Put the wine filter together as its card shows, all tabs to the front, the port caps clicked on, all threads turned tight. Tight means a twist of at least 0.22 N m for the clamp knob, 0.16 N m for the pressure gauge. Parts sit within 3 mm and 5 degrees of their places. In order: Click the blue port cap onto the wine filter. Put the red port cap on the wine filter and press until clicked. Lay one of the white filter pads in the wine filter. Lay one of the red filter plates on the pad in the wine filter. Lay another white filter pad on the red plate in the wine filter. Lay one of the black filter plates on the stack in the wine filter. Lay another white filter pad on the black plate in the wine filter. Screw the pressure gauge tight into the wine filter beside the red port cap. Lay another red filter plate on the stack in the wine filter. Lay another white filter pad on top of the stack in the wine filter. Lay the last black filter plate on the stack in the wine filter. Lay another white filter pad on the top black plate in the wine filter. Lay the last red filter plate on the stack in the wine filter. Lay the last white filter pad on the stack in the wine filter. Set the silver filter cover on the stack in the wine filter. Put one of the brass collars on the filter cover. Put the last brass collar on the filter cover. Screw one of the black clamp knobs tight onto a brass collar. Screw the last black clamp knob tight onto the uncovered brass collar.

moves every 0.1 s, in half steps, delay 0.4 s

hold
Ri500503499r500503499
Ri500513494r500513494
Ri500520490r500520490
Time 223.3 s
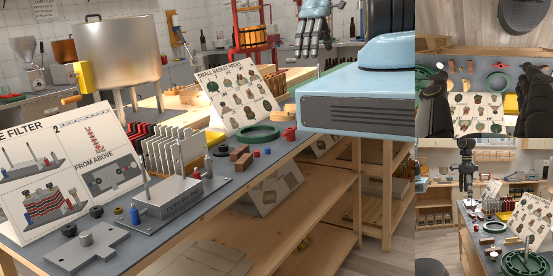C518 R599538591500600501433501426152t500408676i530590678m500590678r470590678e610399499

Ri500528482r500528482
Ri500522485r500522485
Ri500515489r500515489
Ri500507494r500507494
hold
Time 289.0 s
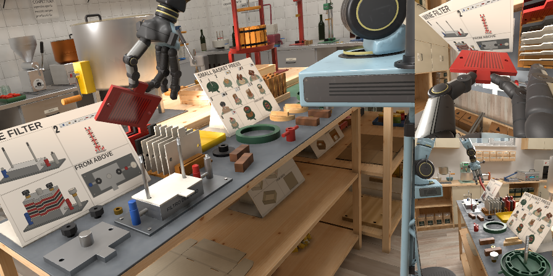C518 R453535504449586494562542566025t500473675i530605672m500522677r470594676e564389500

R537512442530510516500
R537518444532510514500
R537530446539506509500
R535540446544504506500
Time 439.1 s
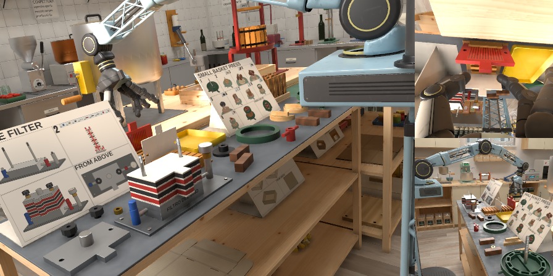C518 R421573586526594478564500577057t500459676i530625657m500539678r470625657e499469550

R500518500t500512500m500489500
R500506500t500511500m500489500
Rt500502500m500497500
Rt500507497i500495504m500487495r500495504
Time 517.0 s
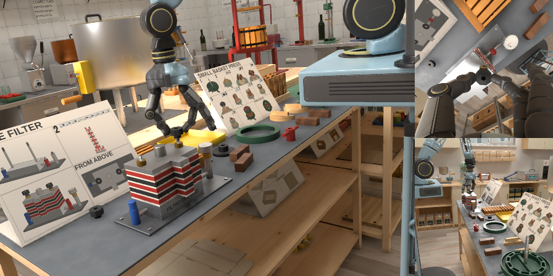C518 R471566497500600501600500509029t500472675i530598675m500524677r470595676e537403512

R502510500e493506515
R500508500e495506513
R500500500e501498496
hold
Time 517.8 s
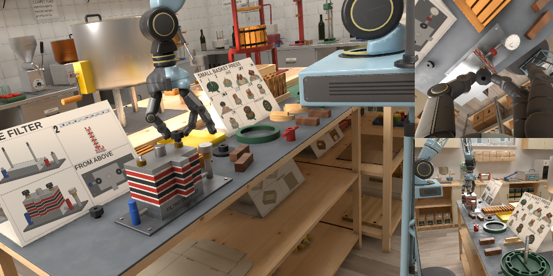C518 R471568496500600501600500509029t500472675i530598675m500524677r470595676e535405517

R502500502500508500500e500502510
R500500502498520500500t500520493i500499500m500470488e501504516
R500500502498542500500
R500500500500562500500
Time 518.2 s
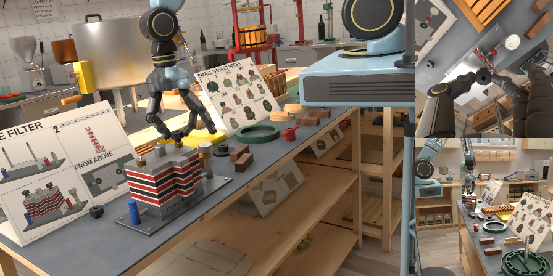C518 R471568496500600501600500509029t500472675i530598675m500524677r470595676e535405516

R500500500500584500500i500498501
R500500500500600500500
R500500498500608500500
R500500498502612500500
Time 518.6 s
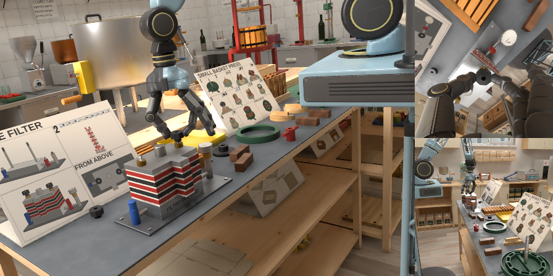C518 R471568496500600500599500488029t500472675i530597676m500524677r470595676e535405517

R500500498502612500500
R500500498500612500500e496496446
R500500498500612500500
R500500498500614500500
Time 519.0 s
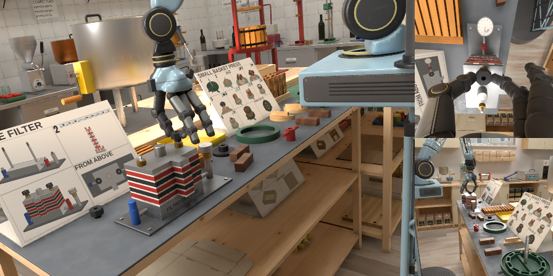C518 R471568496500600500568500427029t500472675i530595676m500524677r470595676e535404509

R500500498500614500500t500519493m500472488
R500502498500612500500
R500502498500612498500
R498500498500612498500m500472489e496504444
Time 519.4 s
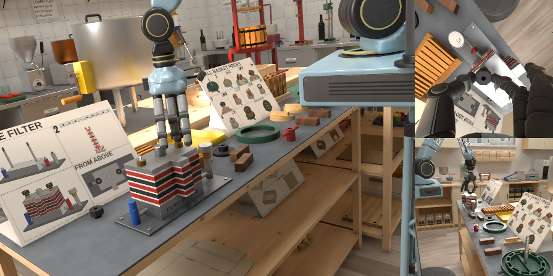C518 R470568496500600500494500400029t500472675i530595677m500524677r470595676e535403499

R500500498502614500500
R500500498502614500500
R500502498500612500500
R498502498500612500500
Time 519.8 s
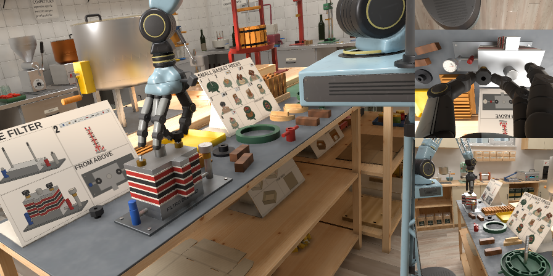C518 R470569497500600500424500435029t500472675i530595677m500524677r470595676e534403490

R500500498500612500500
R498502498500612498500e495514442
R498502498500610498500
R498500498500610500500
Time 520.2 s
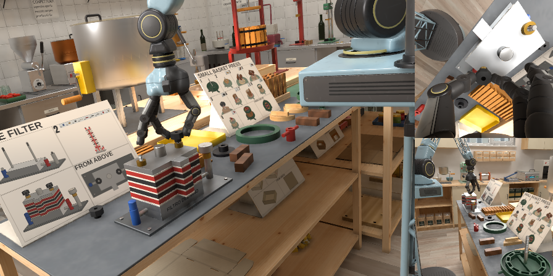C518 R470569497500600500400500501029t500472675i530595677m500524677r470595676e534404479

R500502498502608500500
R500502498500608500500e495520438
R498502498500606500500
R498502498500608500500
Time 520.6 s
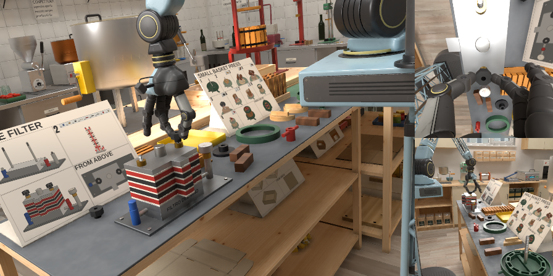C518 R470569497500600500438500578029t500472675i530595677m500524677r470595676e533406469

R498502498500606498500
R500502498500604498500
R500502498500600500500
R500502498500594500500e496532444
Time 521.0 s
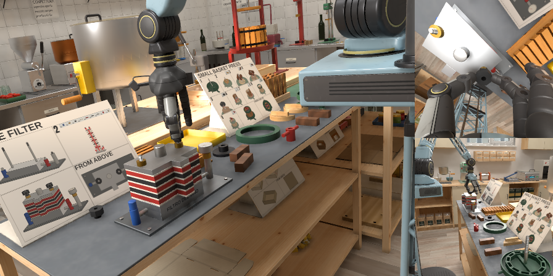C518 R471569497500600500510500599029t500472675i530595677m500524677r470595676e533409457

R500502498500588500500e495542432
R498502498500590500500
R500502498500594500500e495542440
R500502498500596500500t500517494
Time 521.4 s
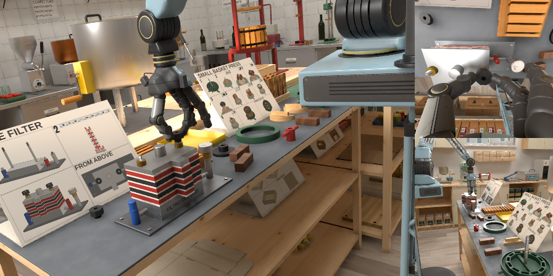C518 R471569497500600500574500567029t500472675i530595677m500524677r470595676e532414446

R500502498500596500500
R500502498500594500500
R500502498500594500500e496544455
R498502498500592500500
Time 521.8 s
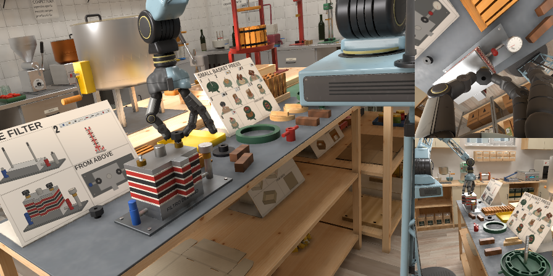C518 R471569497500600500600500508029t500473675i530595677m500524677r470595676e531423434

R498502498500568500500
hold
R500502498500506500500
hold
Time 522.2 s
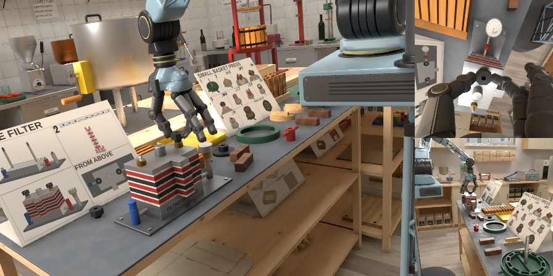C518 R471569497500600500587500451029t500472675i530595677m500524677r470595676e531431424

R500500500500500500500
hold
hold
hold
hold
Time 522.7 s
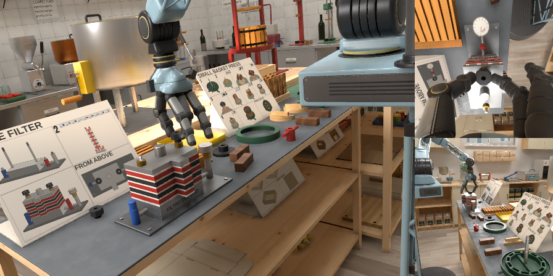C518 R471569497500600501568501427029t500472675i530595677m500524677r470595676e530434420

R500500500500500500500
hold
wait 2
R500500498500496500500t500511497m500483494
R500502498500494500500t500502499m500497499
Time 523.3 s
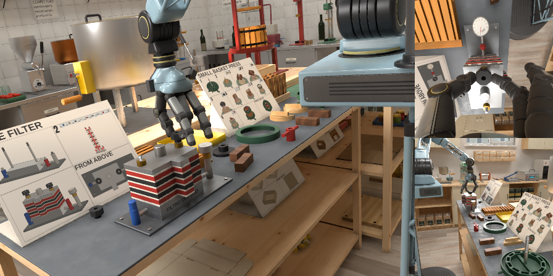C518 R471569497500600501567501426029t500472675i530595677m500524677r470595676e530434420

Rt500499500m500501500
R500502498498492500500
R500502498498482500500t500499500m500501500
R500502500500468500500
R502500500500442500500t500497500m500504500
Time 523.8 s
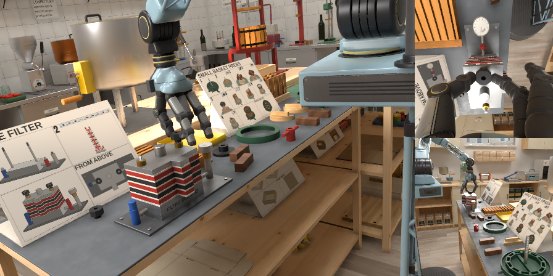C518 R471569497500600501568501427030t500471675i530595677m500525677r470595676e530434420

R502500500500420500500t500495500i500513493m500507500r500513493e502470533
R502498502500408500500t500494500i500517491r500519490
R502500502500404500500t500497500i500519489m500503500r500519489
R500498502500404500500t500499500i500515490r500515489
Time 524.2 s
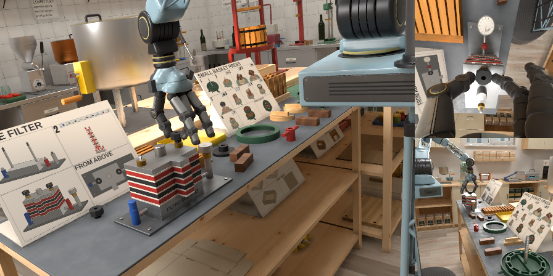C518 R471569496500600500579500439034t500469676i530595677m500527678r470595676e530433422

R500500502500404500500t500501500i500509493r500510492e503464547
R500500500500402500500i500506495r500509492
R500500500500400500500i500505496e503468549
R500498502500402502500i500505496r500504497
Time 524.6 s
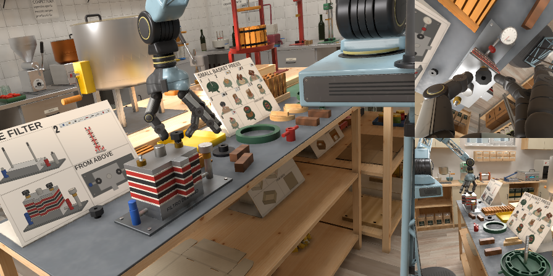C518 R471569496500600500600500500045t500464676i530613667m500533678r470613666e531425430

R500498502498400502500i500505496
R500498500498398500500i500504496e502472553
R500498502500398500500
R500500500500398500500i500502498
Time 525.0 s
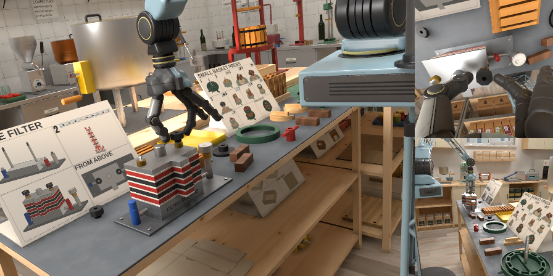C518 R471569497500600501582499558045t500465676i530619662m500533678r470623659e531418441

R500500500500396500500
R500500502500394500500
R500498500500394500500e502482551
R500498500498392500500
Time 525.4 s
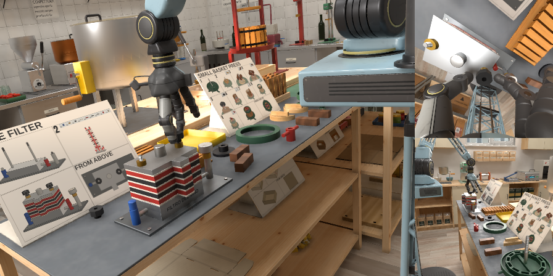C518 R470569497500600500514500599044t500465676i530624657m500533678r470625657e532412452

R500500500498392500500
R500500502498392500500e502488551
R500500500498392500500
R500498498500390500500
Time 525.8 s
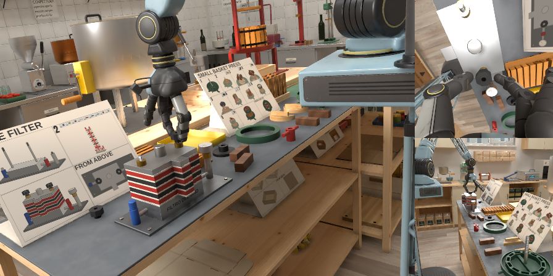C518 R470569497500600501442499581044t500465676i530625657m500533678r470625657e533408463

R500498500500388502500
R502500500498388500500
R502500500498388500500
R500500500500388500500e502496543
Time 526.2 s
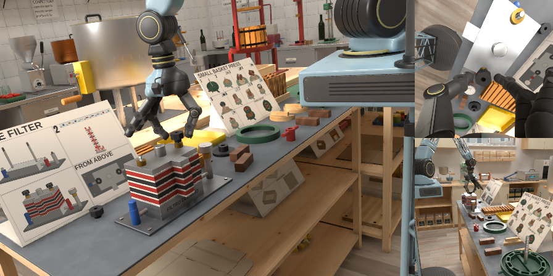C518 R470569496500600500401500517044t500465676i530625657m500533678r470625657e533405474

R500498500500386500500
R502500498500386500500
R502500500498386500500
R502500502498388500500
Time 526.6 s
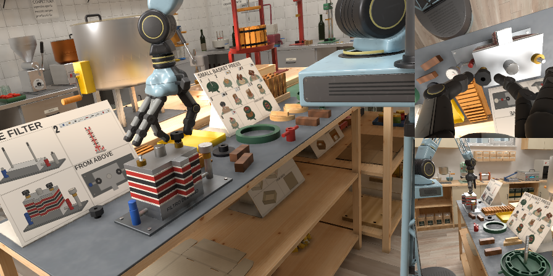C518 R470569496500600500420500440044t500465676i530625657m500533678r470625657e534403485

R502500500498388500500e500502545
R502500500500388500500
R502500500500386500500
R502500502500386500500
